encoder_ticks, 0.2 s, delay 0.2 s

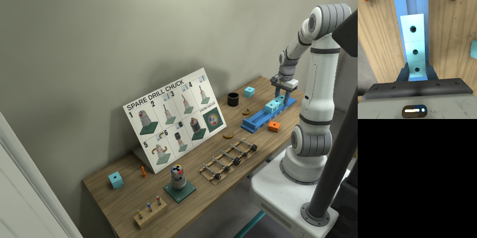R joints 43 10 127 0 43 -133, 340 -264 944, 0 0 -100, 100 1 0, 39. Torso joints 456. Base. Camera -199 753 1690, 65 -45 -61, -63 -77 -9
2539,2162,3497,2044,2533,531,39,456,0,0,2048

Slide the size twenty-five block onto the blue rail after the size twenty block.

2522,2149,3518,2050,2520,544,49,456,0,0,2048
